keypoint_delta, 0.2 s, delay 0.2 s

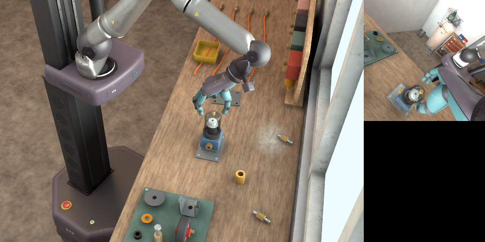R 104 1009 1051, 1 100 -1, -100 1 3, 57, tips 15 12 125, 24 84 125, 6 85 125, -10 40 65, -21 39 59. Base. Camera 1179, 1 71 70, 100 -1 0

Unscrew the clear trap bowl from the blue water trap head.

R498533499507501495495501510t500496500i500503500m500502500r500500501l500500501 B500500500
